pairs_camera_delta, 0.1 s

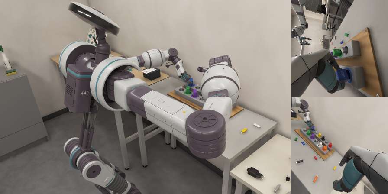R 403 -1 1306, 10 87 49, 62 -44 65, 37, tips 21 18 153, 21 98 155, 8 55 93. L 352 -131 2000, 77 59 24, 14 -53 84, 22, tips 21 -28 153, 22 -86 155, 9 -56 78. Base. Camera 1008, -9 -86 -50

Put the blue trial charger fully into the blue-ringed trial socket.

R: position x=+1 y=+0 z=+0 grip=-1 thumb thumb_x=+0 thumb_y=+0 thumb_z=+0 index index_x=+0 index_y=+0 index_z=+0 middle middle_x=+0 middle_y=+0 middle_z=+0 | L: position x=+1 y=+9 z=+5 rotation rx=+0.0 ry=-0.1 rz=+0.2 grip=-15 thumb thumb_x=+4 thumb_y=-30 thumb_z=-9 index index_x=+5 index_y=+29 index_z=-9 middle middle_x=+0 middle_y=+0 middle_z=+0 | base forward=+0 left=+0 turn_left=+0.0
